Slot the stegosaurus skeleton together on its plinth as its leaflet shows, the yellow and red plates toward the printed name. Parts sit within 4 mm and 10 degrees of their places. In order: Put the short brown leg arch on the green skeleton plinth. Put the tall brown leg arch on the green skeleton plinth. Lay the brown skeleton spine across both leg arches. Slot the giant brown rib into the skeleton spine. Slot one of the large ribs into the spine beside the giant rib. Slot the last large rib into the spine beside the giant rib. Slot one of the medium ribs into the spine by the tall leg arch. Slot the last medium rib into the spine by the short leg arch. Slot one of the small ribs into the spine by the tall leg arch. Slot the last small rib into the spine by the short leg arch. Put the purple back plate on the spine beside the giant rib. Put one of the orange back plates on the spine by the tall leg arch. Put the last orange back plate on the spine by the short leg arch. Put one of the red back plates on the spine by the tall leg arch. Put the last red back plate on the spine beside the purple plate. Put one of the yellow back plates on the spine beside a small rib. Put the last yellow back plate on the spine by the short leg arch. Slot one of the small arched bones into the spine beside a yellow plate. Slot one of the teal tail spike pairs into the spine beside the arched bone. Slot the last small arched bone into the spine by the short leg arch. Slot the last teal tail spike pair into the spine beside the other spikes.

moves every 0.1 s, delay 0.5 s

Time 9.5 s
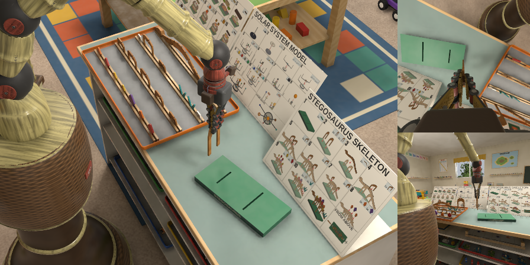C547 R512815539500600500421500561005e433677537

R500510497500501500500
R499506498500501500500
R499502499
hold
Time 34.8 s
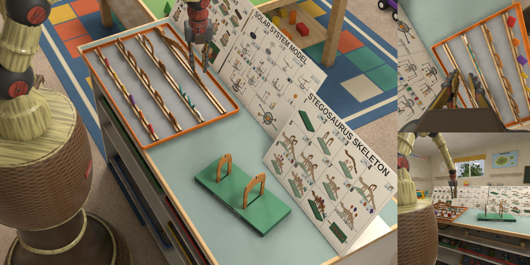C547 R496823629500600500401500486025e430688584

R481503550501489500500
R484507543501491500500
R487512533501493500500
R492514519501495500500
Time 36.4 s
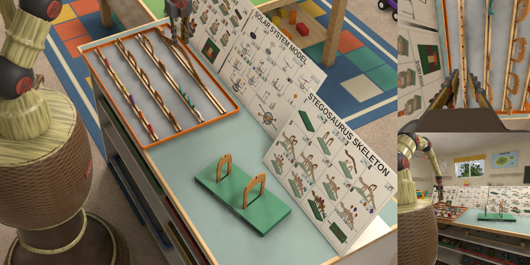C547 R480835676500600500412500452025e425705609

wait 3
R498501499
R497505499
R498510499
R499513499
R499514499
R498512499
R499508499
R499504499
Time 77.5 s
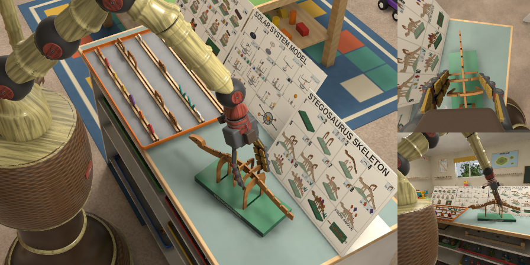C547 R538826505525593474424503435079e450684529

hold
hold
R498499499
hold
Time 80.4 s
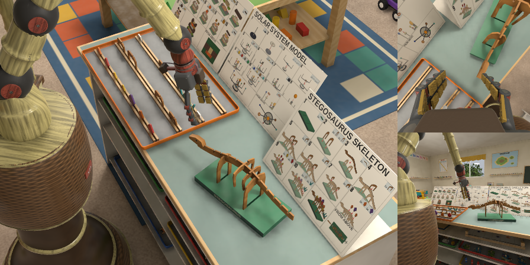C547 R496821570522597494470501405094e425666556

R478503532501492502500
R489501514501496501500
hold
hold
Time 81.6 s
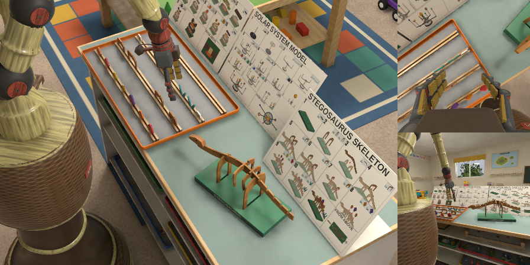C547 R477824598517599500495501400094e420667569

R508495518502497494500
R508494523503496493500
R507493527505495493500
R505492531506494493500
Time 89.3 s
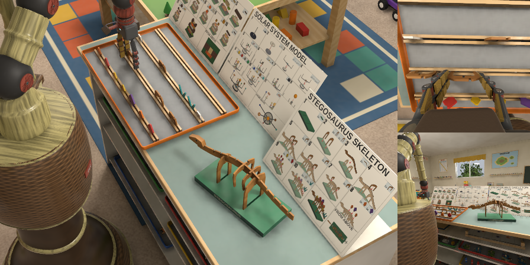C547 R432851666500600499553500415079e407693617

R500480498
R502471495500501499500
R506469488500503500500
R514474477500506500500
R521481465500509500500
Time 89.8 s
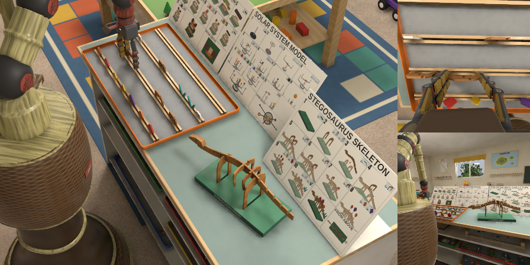C547 R432849666500600500553500415078e407692617

R526487456500511500500
R528488453499512500500
R528488452499512500500
R528488452499512500500
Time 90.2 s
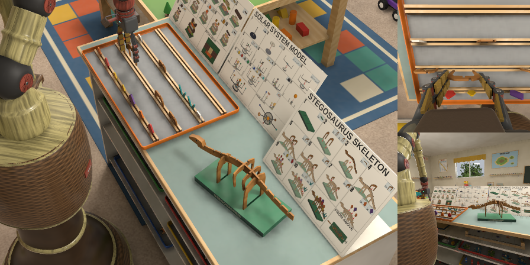C547 R435839661500600500549500413078e406683609

R528488452499512499500
R529488452499512499500
R529487452499511499500
R529488452499511500500
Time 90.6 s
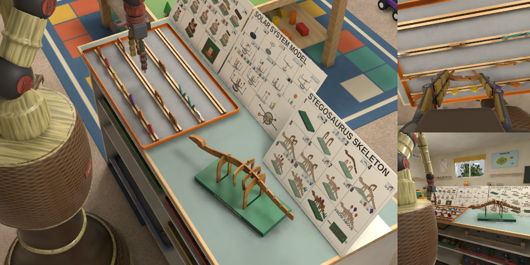C547 R448834640500600501532501405078e413677597

R528488452498512500500
R528488452498512500500
R528488452499512499500
R529489452499512499500
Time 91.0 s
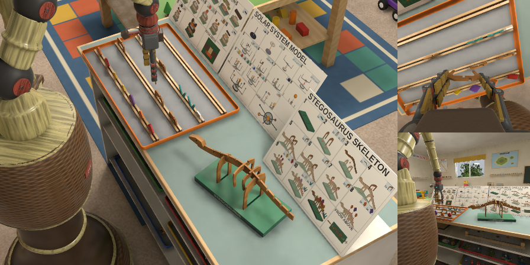C547 R460830622500600501517501401078e418672584

R529488452499512499500
R529488452499512500500
R529488452499512500500
R529489452499512500500
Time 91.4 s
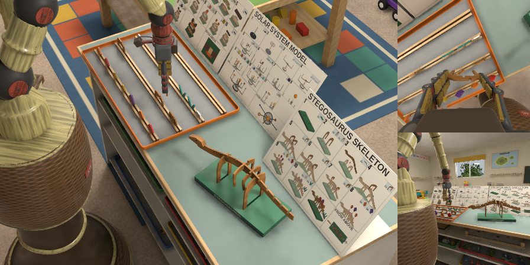C547 R474825600500600501497501400078e423669571

R529488452499512499500
R529489452498512499500
R529489452498511500500
R529490451499511500500
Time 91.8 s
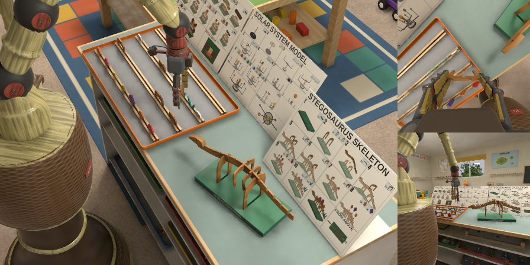C547 R485821583499600501482501402078e427668560

R530490451499512499500
R530491451499512499500
R529491452499512500500
R529492452499512500500
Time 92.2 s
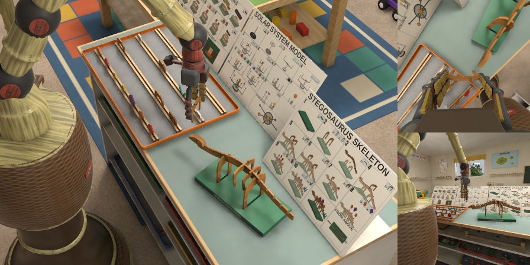C547 R497817563499600500465500406078e431668549

R529495452499512499500
R528499453499512499500
R524506460499510499500
R518512469499507499500
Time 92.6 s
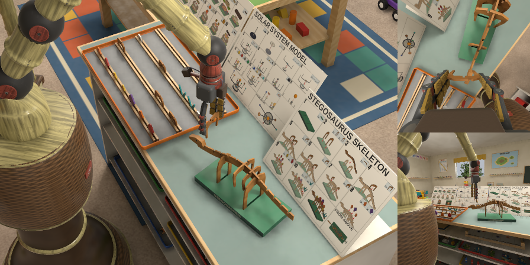C547 R512813540499600500447500415078e436671539

R510516482499504499500
R504515492500502499500
R500510498
R499506499
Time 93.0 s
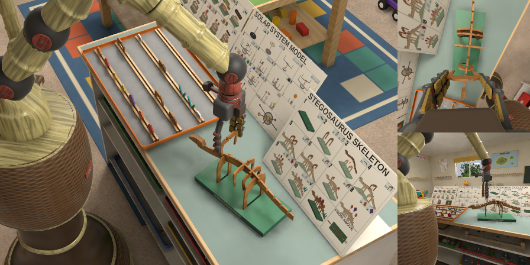C547 R523814522499600500434500425078e442677530

hold
hold
hold
hold
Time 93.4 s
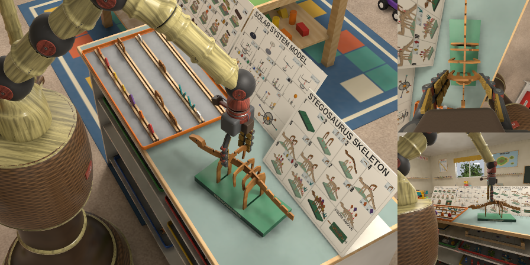C547 R526820519500600500432500426078e447682527

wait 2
R498503499499501500500
R497506499498501499500
R497508499
R498506499
R499506499
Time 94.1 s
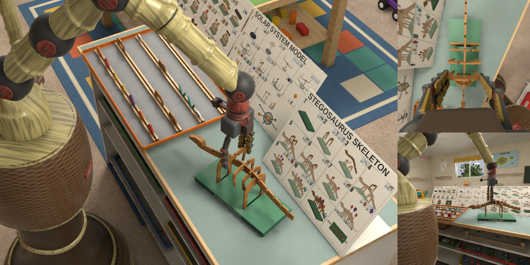C547 R526821519500600500432500426078e447682527

R499505499
R499504499
R498503499
hold
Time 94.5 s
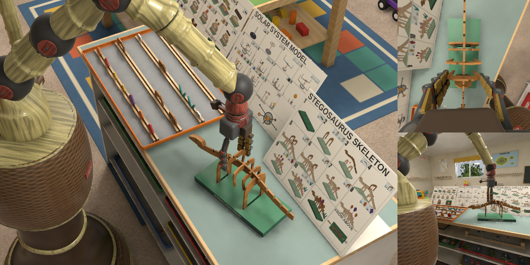C547 R525824519500600498432499427078e448683528

hold
hold
hold
hold
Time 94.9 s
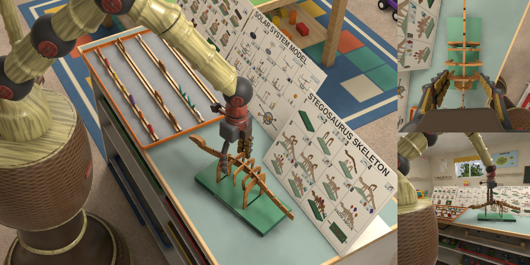C547 R525827518501600498432499427078e450685528

hold
R499501499
R499503499
R499504499
R499501500500500500512
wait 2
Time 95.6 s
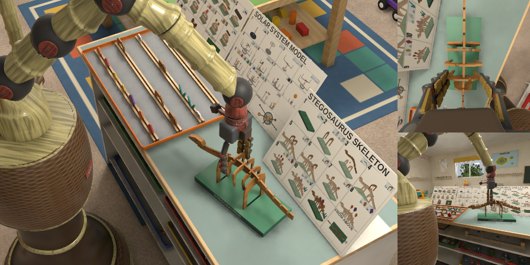C547 R525827518501600498432499427078e450685527

R499499499
hold
hold
hold
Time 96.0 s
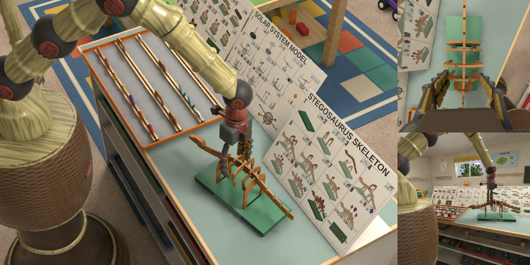C547 R525829519500600498432499427078e450686528

hold
hold
hold
hold
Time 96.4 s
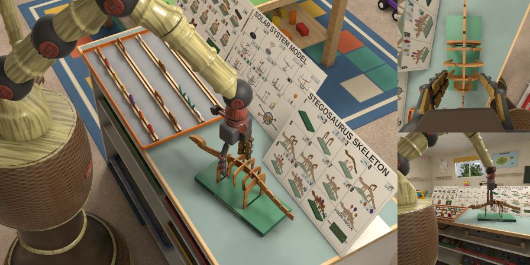C547 R525829518500600498432499427091e451686527

R499490499
R499480499
R498468500
R496464503500499500492
R493470509500496500500
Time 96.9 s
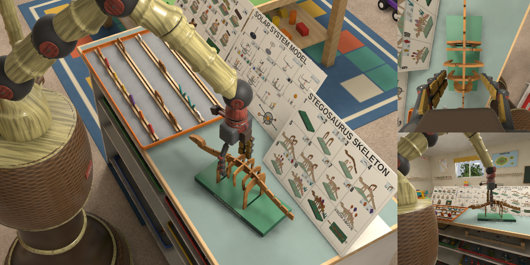C547 R525829518500600498432499427091e451686527

R488482516500493500500
R481496527501489501500
R475504537501485501500
R470509542500483500500
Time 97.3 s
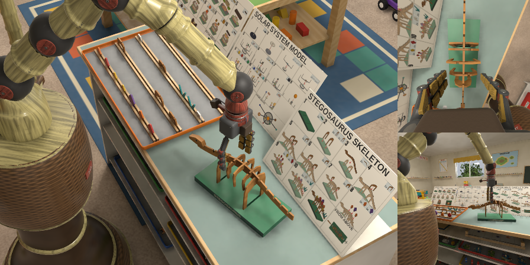C547 R525818519501600498432499427091e445680528

R468508544500483500500
R467508544501482501500
R468509544501482501500
R469510544501482500500
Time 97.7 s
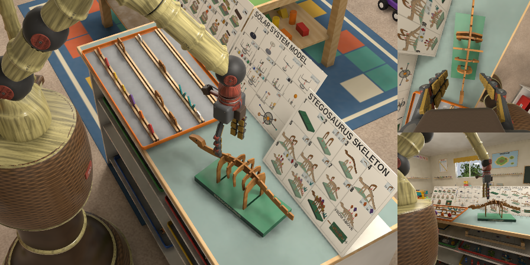C547 R516816532501600499447499415083e440675534

R469509544501482500500
R468509544501482501500
R468508545501482501500
R468509545501482501500
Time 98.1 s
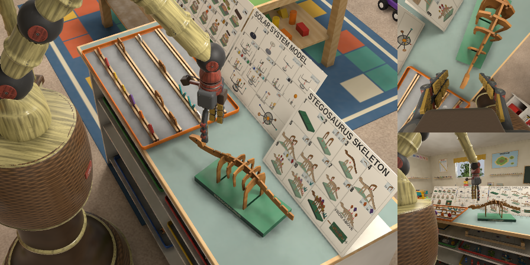C547 R503820551501600498471499404083e435672543

R468509544502482501500
R469509544502482501500
R469509544501482500500
R468509545501482500500
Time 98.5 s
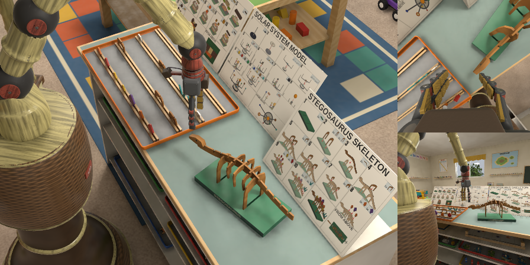C547 R491824568501600498494498400083e431670553

R469509545501482501500
R469509544501483501500
R470509542502483501500
R475512535502486501500
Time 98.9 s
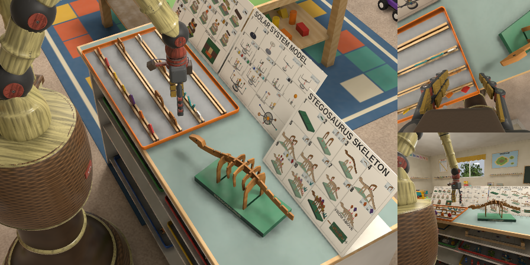C547 R477829589501600499524499403083e428671565

R482516526501490500500
R490517514501494500500
R495515506
R498510500
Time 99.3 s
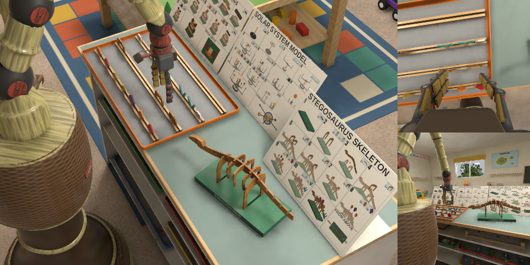C547 R465833606500600499545499411083e423673577

R499505500
R499501500
R498500499
hold
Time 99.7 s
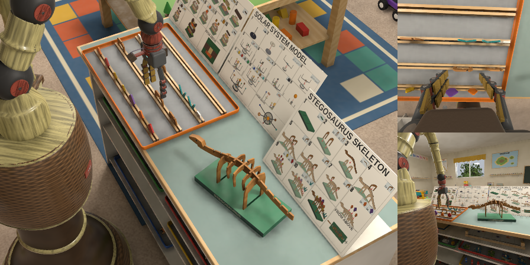C547 R460841613500600499554499416083e424678584

hold
hold
hold
hold
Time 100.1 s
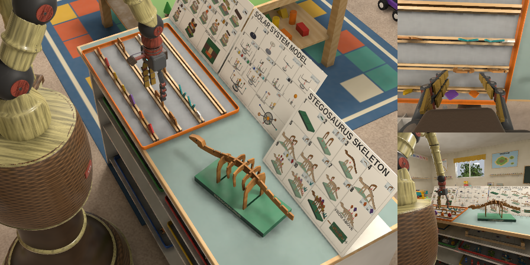C547 R460842613500600500554500416083e425679585

R500502500
R500506500
R500512500
R500515499
R499515499
R498513499
R498509499
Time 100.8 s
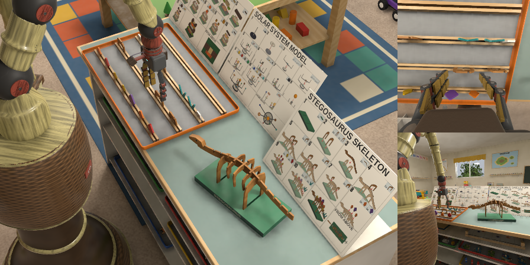C547 R460844613500600500554500416083e426680585

R498506499
R499503499
hold
hold
